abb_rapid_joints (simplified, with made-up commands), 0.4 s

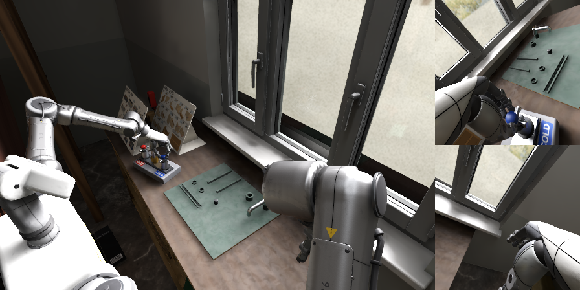R joints 85 109 -45 102 -89 98 -137, 455 -481 1224, 0 1 -100, 88 -48 0, 104, tips 9 -10 133, 25 112 135, 7 113 135, -11 113 131. L joints 100 92 -114 115 101 -28 -1, 603 407 910, 0 0 -100, -81 58 0, 17, tips 16 -33 134, 26 -68 137, 7 -66 136, -11 -45 63. Torso joints 619. Base. Camera 101 -566 1690, 55 61 -57, 71 -70 -5
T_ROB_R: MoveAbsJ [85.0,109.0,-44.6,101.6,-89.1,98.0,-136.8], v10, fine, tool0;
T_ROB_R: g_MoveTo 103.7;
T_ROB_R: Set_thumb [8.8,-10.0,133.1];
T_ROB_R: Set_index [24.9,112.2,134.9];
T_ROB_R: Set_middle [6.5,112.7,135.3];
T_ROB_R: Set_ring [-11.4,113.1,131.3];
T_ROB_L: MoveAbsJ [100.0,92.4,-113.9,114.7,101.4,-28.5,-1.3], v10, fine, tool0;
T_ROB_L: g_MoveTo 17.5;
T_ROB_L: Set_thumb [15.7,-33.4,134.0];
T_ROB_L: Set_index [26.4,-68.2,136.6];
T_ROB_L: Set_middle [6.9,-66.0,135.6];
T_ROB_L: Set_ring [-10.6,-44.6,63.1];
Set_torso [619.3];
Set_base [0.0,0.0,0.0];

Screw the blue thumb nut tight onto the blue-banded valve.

T_ROB_R: MoveAbsJ [84.9,109.1,-44.7,101.7,-89.0,98.0,-136.8], v10, fine, tool0;
T_ROB_L: MoveAbsJ [85.7,85.8,-91.2,95.6,136.1,-55.5,-61.3], v300, fine, tool0;
T_ROB_L: g_MoveTo 2.3;
T_ROB_L: Set_thumb [15.7,-38.1,133.1];
T_ROB_L: Set_index [25.4,-59.8,134.6];
T_ROB_L: Set_middle [6.9,-64.9,134.6];
T_ROB_L: Set_ring [-10.6,-44.8,64.0];
Set_base [-0.1,0.1,0.0];
